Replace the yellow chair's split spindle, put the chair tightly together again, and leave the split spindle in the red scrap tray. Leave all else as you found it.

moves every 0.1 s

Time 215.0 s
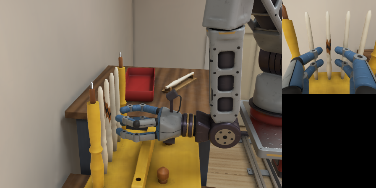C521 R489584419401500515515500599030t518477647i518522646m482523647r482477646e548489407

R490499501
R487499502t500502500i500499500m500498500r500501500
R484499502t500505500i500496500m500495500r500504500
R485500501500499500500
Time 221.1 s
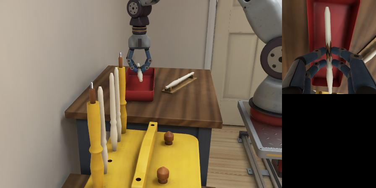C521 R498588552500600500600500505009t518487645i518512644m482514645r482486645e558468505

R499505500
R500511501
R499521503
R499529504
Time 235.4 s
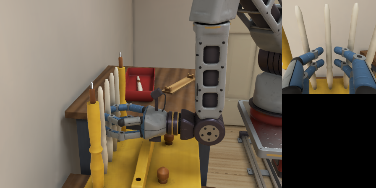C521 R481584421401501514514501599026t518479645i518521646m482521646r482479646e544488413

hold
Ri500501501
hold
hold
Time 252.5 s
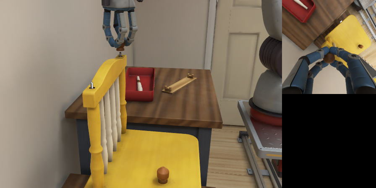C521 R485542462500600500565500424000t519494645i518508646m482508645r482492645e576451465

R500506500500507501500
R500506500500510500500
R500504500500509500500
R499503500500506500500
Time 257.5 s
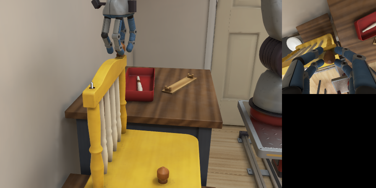C521 R485546462500600500536500593027t519479647i518522647m482521647r482479647e575452465

R500500500500441500500
R500500500500442500500
R500500500500442501500
R500500500500441500500
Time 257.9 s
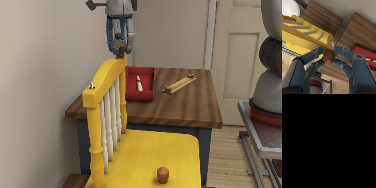C521 R485546462500600500456500590025t519479647i518521647m482521646r482480647e574452465

R500499500500441500500
R500500500500442500500
R500499500500442501500
R500500500500441500500
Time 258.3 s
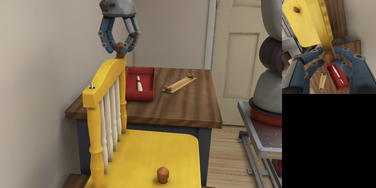C521 R485546462500600500404500527025t519479647i518521647m482521646r482480647e575452465

R500500500500441500500
R500500500500442500500
R500499500500442500500
R500500500500441500500
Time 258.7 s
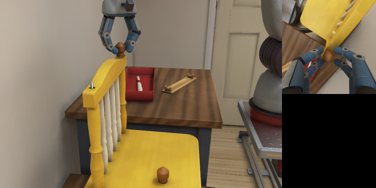C521 R485546462500600500415500447025t519479647i518521647m482521646r482480647e575452465

R500500500500441500500
R500500500500442500500t500502500i500498500m500499500r500502500
R500500500500442500500t500506500i500495500m500495500r500505500
R500500500500441500500i500495500r500505500
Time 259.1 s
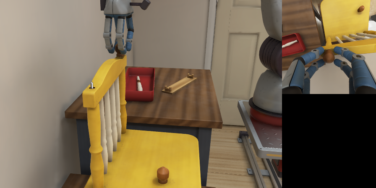C521 R485546462500600500472500404023t519481647i518520647m482520646r482480647e574452465

R500499500500441501500t500506500i500495500m500495500r500505500
R500499500500442501500t500506500i500495500m500495500r500505500
R500500500500442500500t500506500i500495500m500495500r500505500
R500500500500441500500t500500499i500495500m500495500r500505500
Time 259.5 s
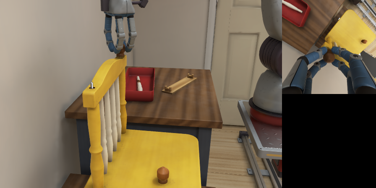C521 R485546462500600500561500421008t519489647i518513647m482513647r482487647e575452465

R499500500500441500500t500498500i500495500m500495500r500506500
R500500500500445501500i500499500m500495500r500501500
R500500500500465500500t500501500i500498499m500499500r500502499
R500500500500491500500t500507497i500489495m500492496r500510495
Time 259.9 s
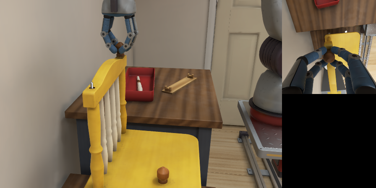C521 R485546462500600500597500477009t519487647i518513648m482509647r482490647e575452465

R499500500500522500500t500512494i500481491m500485492r500518491
R500500500500545500500
R500499501500556500500t499510496i500482492m500485493r500515493
R500499501500559500500t499511496i500480491m500484492r500516492
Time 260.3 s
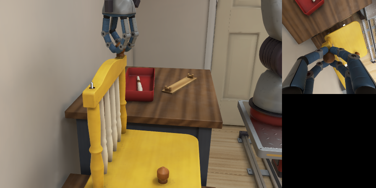C521 R485546462500600500576500435002t519492645i518509646m482507645r482494645e575452465

R500499500500559500500t499512494i500479489m500482490r500519490
R500499500500559499500t499512494i500478489m500481490
R500499500500559499500i500479489
R500498501500559500500
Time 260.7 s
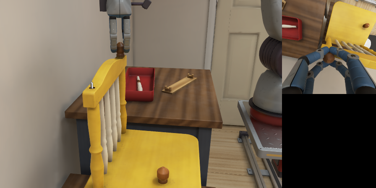C521 R485546462500600500502500400000t520494645i518508646m482506645r482495645e574452465

R500498500500558500500
R500498500500558500500
R500498500500559499500
R500498500500559500500
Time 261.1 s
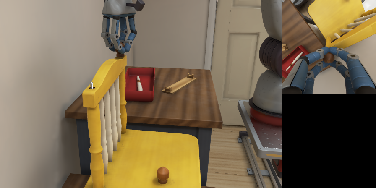C521 R485546462500600500428500431000t520494645i518508646m482506645r482494645e574452465

R500498500500559500500
R500498500500559500500
R500498500499559500500
R500498500499559500500
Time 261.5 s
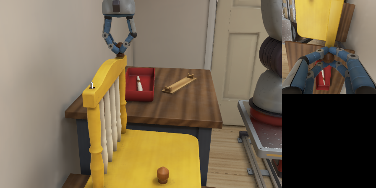C521 R485546462500600500400500508000t520494645i518507646m482506645r482494645e575452465

R500498499500559500500
R500498499500559500500
R500498499500558500500
R500498499499558500500
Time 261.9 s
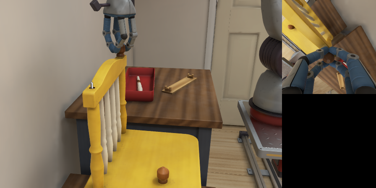C521 R485546462500600500439500579000t520494645i518507646m482506645r482494645e575452465

R499498499500559500500
R499498499500559500500
R499498499500559500500
R499498499500559501500
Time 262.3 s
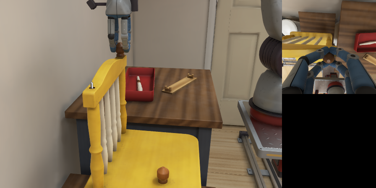C521 R485546462500600500518500598000t520494644i518508646m482506645r482495645e574452465

R499498499500559500500
R498498499500559500500
R498498499500559500500
R498498500500555501500
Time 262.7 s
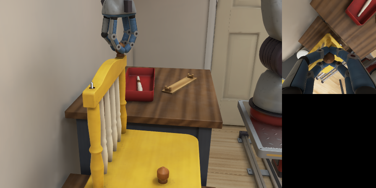C521 R485546462500600500585500553000t520494644i518508646m482506645r482495645e574452465

R498498500500535501500t499504497i500487493m500489494r500511494
Rt499494500i500501498m500503499r500496499
Rt499486502i500511500m500513501r500486501
R499498500500499500500t499485503i500513501m500514502r500484502
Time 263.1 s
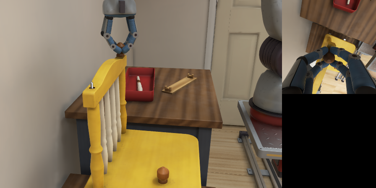C521 R485546462499600500597501524008t519488645i518512646m482510645r482491645e575452465

Rt499489502i500511501m500514502r500485502
Rt499497501i500506501m500506501r500494501
Ri500501500m500501500r500499500
Ri500499500
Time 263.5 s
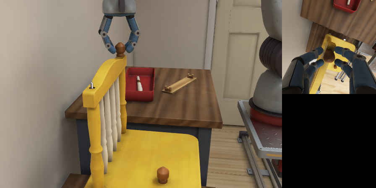C521 R485546462500600500597500525027t518479647i518522647m482522647r482478647e575452465

R500500500500487500500
R500500500500465500500m500499500r500501500
R500500500500449500500
R500500500500443500500
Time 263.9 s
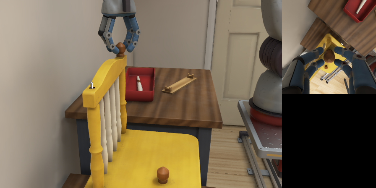C521 R485546462500600500579500562026t518479647i518521647m482521646r482479646e575452465

R500500500500441500500
R500500500500441501500
R500500500500441501500
R500500500500441500500
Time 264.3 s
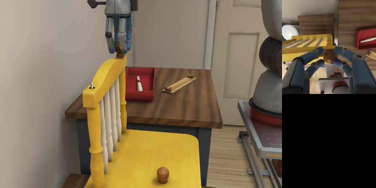C521 R485546462499600500507500600026t518479647i518521647m482521646r482479646e575452465

R500501500500441500500
R500500500500442500500
R500500500500442500500
R500500500500441500500
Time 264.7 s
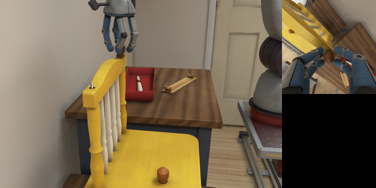C521 R485546462500600500431500572026t518479647i518521647m482521646r482479646e575452465

R500500500500441500500
R500500500500441500500
R500500500500442500500
R500500500500442500500
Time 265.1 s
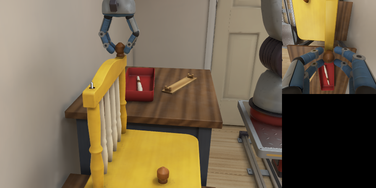C521 R485546462500600500400500497026t518479647i518521647m482521646r482479646e575452465

R500500500500441500500
R500501500500441500500
R500500500500441500500
R500500500500441500500
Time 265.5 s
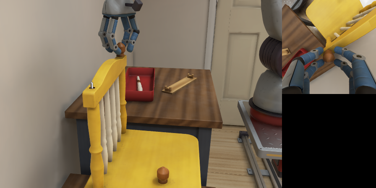C521 R485546462500600500436500423026t518479647i518521647m482521646r482479646e575452465

R500500500500441500500t500505500i500496500m500497500r500503500
R500500500500442500500t500506500i500495500m500495500r500505500
R500500500500442500500t500506500i500495500
R500500500500441500500t500506500i500495500m500495500r500505500
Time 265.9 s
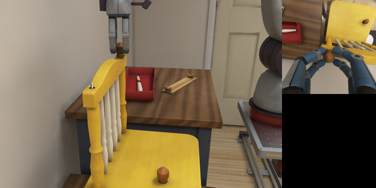C521 R485546462500600500513500401016t518485647i518517647m482517647r482483646e575452465

R500500500500441500500t500506500i500495500m500495500r500505500
R500500500500441500500t500501500i500495500m500495500r500505500
R499500500500442501500i500495500m500495500r500505500
R499500500500442501500i500497500m500495500r500505500
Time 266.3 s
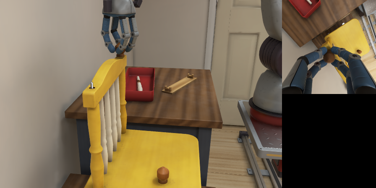C521 R485546462500600500576500436008t518488647i518512647m482512647r482488647e575452465

R500500500500454500500t500505498i500495498m500497499r500503499
R500500500500476500500t500512495i500485493m500490495r500511494
R500500500500506500500t500516493i500478489m500483491r500518491
R500500500500535500500t500511495i500483492m500487493r500513494
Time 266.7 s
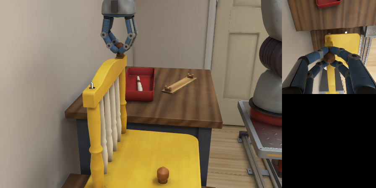C521 R485546462500600500597500476001t519493645i518509646m482508646r482493645e575452465

R500499500500552500500i500485493m500487494
R500499500500558500500t499509496i500484492m500486493r500513494
R500499500500559500500t499511495i500482491m500484492r500515493
R500499500500559500500t499512494i500480489m500481490r500517491
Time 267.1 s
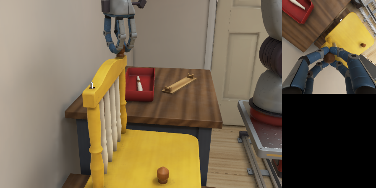C521 R485546462500600500552500415000t519494645i518509646m482508645r482493645e575452465

R500499500500559500500t499513494i500478489m500480490r500518491
R500499500499559500500
R499499500499559500500r500518490
R499499500500559499500
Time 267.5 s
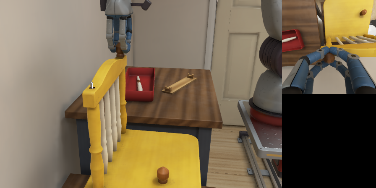C521 R485546462499600500472500404000t520494645i518508646m482507645r482493645e575452465

R500499500500559499500
R500499500500558500500
R500499500500558500500
R500499500500559500500
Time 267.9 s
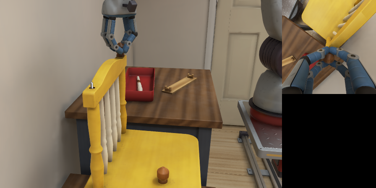C521 R485546462500600500410500456000t520496645i518507646m482506645r482493645e574452465

R500499500500559500500
R500499500500559500500
R500499500500559500500
R500499500500559500500
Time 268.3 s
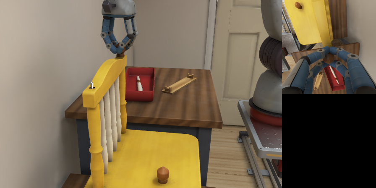C521 R485546462500600500407500538000t520496645i518507646m482506645r482493645e574452465

R500499499500559500500
R500499499499559500500
R500499499500558500500
R499498499500558500500t498512494i500479489m500481490r500519490
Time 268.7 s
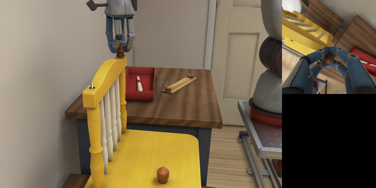C521 R485546462500600500457500590000t520496645i518507646m482506645r482493645e574452465

R499498499500559500500
R499499499500559500500
R499499499500559500500
R499498499500559500500
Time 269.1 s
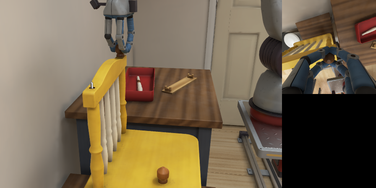C521 R485546462500600500547500588000t520496645i518508646m482507645r482494645e574452465

R499498500500559500500r500519490
R499498500500559500500m500480489
R499498500500546500500t499509495i500481490m500483491r500517492
R499498500500523500500t499499499i500493496m500495497r500505497
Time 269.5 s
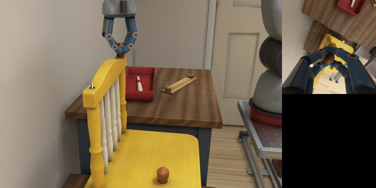C521 R485546462500600500595500530000t520496645i518508646m482507645r482493645e574452465

Rt499488501i500508500m500509500r500491501
Rt499484502i500513501m500513501r500486502
Rt498484502i500514501m500515502r500485502
R500500500i500510501m500511501
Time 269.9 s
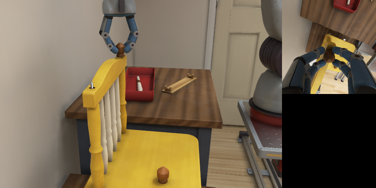C521 R485546462500600500597500525022t519481646i518518646m482518646r482482646e574452465

Rt499498500i500503500m500504500r500497500
R500501500500487500500t500501500i500499500m500499500
R500500500500465501500m500498500r500501500
R500500500500448501500r500501500
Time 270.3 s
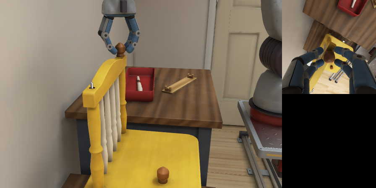C521 R485546462500600500589500545026t518479647i518521647m482521646r482479647e575452465

R500500500500442500500
R500501500500442500500
R500500500500442500500
R500499500500441501500
